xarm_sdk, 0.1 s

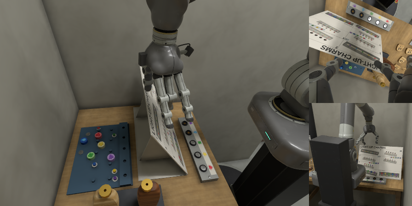R 524 35 1130, 5 -1 -100, -51 86 -3, 92, tips 0 -65 176, 30 125 157, 0 51 178, -30 121 160. Base. Camera 522 451 1451, 2 -77 -64, -100 -5 4
arm.set_servo_cartesian([523.9, 35.2, 1130.2, -178.3, 2.2, -149.1])
arm.set_gripper_position(514)
arm.move_thumb(0.0, -64.7, 175.9)
arm.move_index(30.3, 124.5, 156.8)
arm.move_middle(0.0, 50.8, 178.3)
arm.move_ring(-30.3, 120.9, 160.4)
base.move(0.0, 0.0, 0.0)

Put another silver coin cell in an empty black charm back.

arm.set_servo_cartesian([574.2, 41.2, 1135.1, -177.7, 2.9, -152.0])
arm.set_gripper_position(407)
arm.move_thumb(0.0, -55.6, 175.9)
arm.move_index(30.3, 124.4, 157.3)
arm.move_middle(0.0, 38.8, 178.2)
arm.move_ring(-30.3, 125.2, 156.3)
base.move(0.1, 0.0, 0.0)
